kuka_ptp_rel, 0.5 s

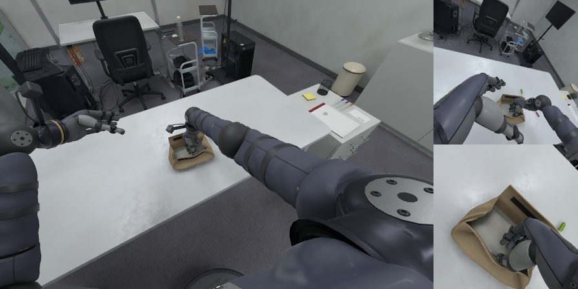R joints 61 4 -46 9 49 -56 0, 653 -203 40, -44 5 -90, 90 5 -44, 16, tips 15 31 125, 22 63 126, 3 62 125, -13 63 122, -28 65 109. L joints 39 13 -19 95 52 -73 60, 615 20 365, -8 -87 -48, -97 -4 24, 96, tips 15 12 123, 21 -106 124, 4 -106 125, -13 -107 122, -28 -104 102. Torso joints 790. Camera 117 -38 747, 56 -32 -76, -49 -87 0

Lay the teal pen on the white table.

R: PTP_REL {A1 -3.92, A2 6.55, A3 -2.82, A4 17.41, A5 -0.60, A6 -7.07, A7 8.22}
L: PTP_REL {A1 0.21, A2 -0.04, A3 0.12, A4 0.09, A5 -0.01, A6 -0.32, A7 0.14}
SET_torso({t1 -17.6})
